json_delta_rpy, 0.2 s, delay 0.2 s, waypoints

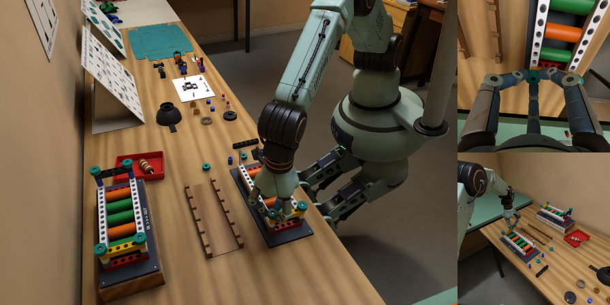R 434 371 81, 1 0 -100, -96 30 -1, 19, tips 0 -19 146, 15 8 146, -14 8 146. Base. Camera 647 838 683, -17 -75 -64, -97 25 -3

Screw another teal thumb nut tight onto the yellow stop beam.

{"arm": {"position": {"x": 2.4, "y": 1.4, "z": 0.0}, "rotation": {"roll": -0.2, "pitch": 0.4, "yaw": -52.7}, "grip": 0.03, "thumb": {"thumb_x": 0.0, "thumb_y": 17.1, "thumb_z": -8.8}, "index": {"index_x": -16.4, "index_y": -11.5, "index_z": -10.1}, "middle": {"middle_x": 16.1, "middle_y": -12.7, "middle_z": -11.0}}, "base": {"forward": 0.1, "left": -0.5, "turn_left": 0.0}}
